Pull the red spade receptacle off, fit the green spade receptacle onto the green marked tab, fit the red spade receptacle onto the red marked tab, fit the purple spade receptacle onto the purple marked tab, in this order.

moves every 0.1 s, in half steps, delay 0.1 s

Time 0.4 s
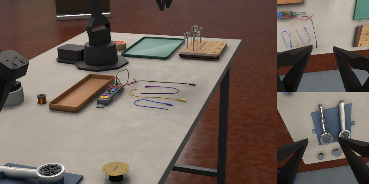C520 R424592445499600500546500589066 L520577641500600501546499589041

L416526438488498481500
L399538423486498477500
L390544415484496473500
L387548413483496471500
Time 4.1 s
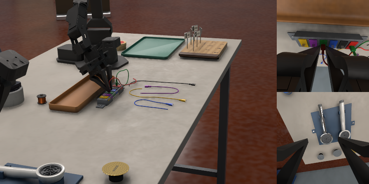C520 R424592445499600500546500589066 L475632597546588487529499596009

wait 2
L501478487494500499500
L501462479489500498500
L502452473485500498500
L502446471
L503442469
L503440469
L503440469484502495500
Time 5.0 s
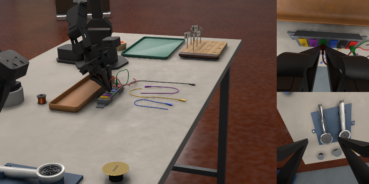C520 R424592445499600500546500589066 L475632597546588488529499596008

L502442471484502495500
L501450475489502495500
L502458482491502495500
L501466487493502496500
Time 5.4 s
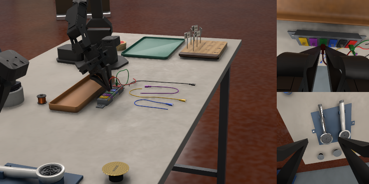C520 R424592445499600500546500589066 L475631597546588488528498596008

L502474489495500497500
L501474491497500498500
L501472491498500496500
hold
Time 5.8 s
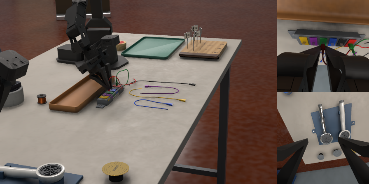C520 R424592445499600500546500589066 L475630597547587489528497596008

hold
hold
hold
L503466488492498505500
L507452485493496512500
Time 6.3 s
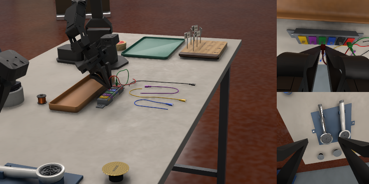C520 R424592445499600500546500589066 L475630598548587490528495596008

L514432481495490530500
L524418477496484552500
L530424474501478574500
L535438470505474588500
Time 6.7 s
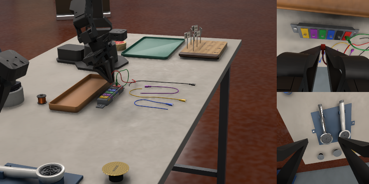C520 R424592445499600500546500589066 L477624596532595495525497597008

L536456468505472595500
L534480467505472597500
L534502467505472595500
L535518470504474589500
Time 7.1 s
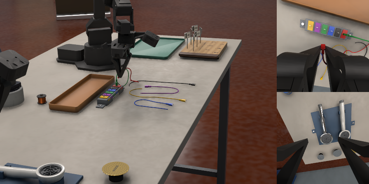C520 R424592445499600500546500589066 L483620593482598501512501599008

L530534474502478572500
L523542479501484552500
L511536483500490531500
L502522485498496515500
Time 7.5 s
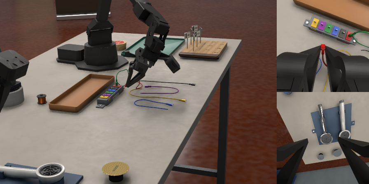C520 R424592445499600500546500589066 L488627591446584500500499600008

L500506488
L502496489
hold
hold
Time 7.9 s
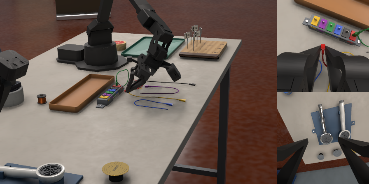C520 R424592445499600500546500589066 L487630590442581501499499600008

L502500489
L500510488493498500500
L501522487
L500530488493498500500
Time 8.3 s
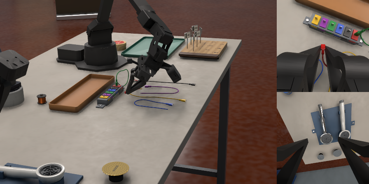C520 R424592445499600500546500589066 L488631589442581499499500600008

L500528493494498501500
L500520496
hold
hold
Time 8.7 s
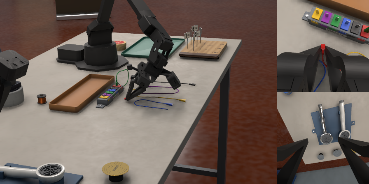C520 R424592445499600500546500589066 L487636588442581497498502600008

hold
hold
L501496498500498500510
hold
hold
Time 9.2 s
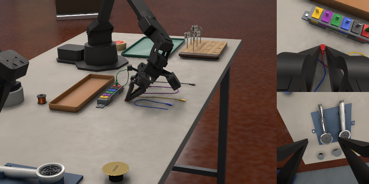C520 R424592445499600500546500589066 L487636588441581497498502600015

L501496498
L501496498498500499500
hold
hold
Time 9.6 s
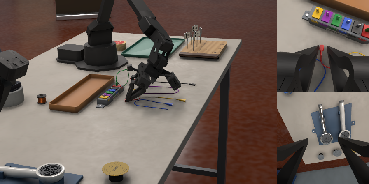C520 R424592445499600500546500589066 L487636588441581497497502600018

hold
hold
hold
L502474497496500495500
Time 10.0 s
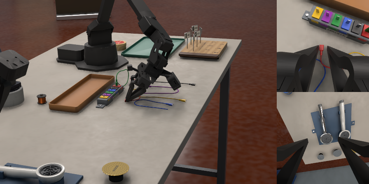C520 R424592445499600500546500589066 L487636588441581497497502600018

L504452498493502489500
L500424507489506472500
L495400520486510454500
L479392538483516433500
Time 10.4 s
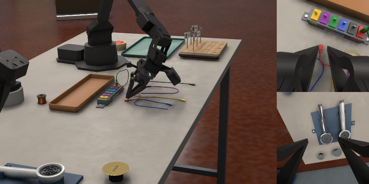C520 R424592445499600500546500589066 L488633590447585497499502600018

L464402555483522417500
L455422569482524407500
L454444575485526403500
L460472576485526403500
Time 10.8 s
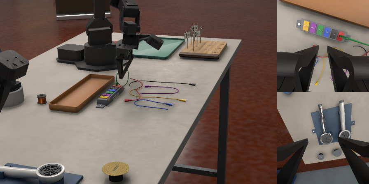C520 R424592445499600500546500589066 L482621599487599496510506599018

L467494572484526408500
L481514557486524421500
L495526539487522438500
L505532522493518458500
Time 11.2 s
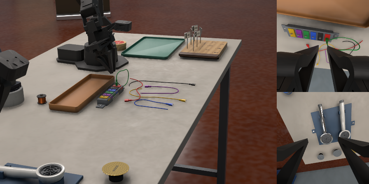C520 R424592445499600500546500589066 L476622611534594490523502597018

L508530510498512477500
L508522503
hold
hold
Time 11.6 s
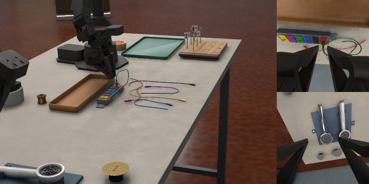C520 R424592445499600500546500589066 L477627613545588486529500596018

hold
L506502499
L508506498
L513510498
L515514498498498499500
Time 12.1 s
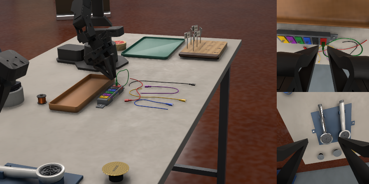C520 R424592445499600500546500589066 L477628613545588486530500596018

L517516496
L517518496
L514514497
L511508497
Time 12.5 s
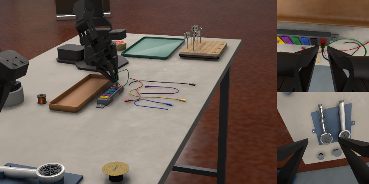C520 R424592445499600500546500589066 L480630612546588486529500596018

hold
hold
hold
L503500499500500500481
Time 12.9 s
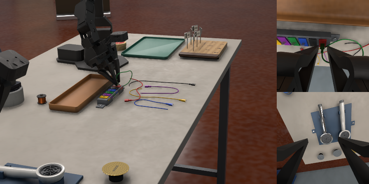C520 R424592445499600500546500589066 L481631612546588486529500596018

hold
hold
hold
hold
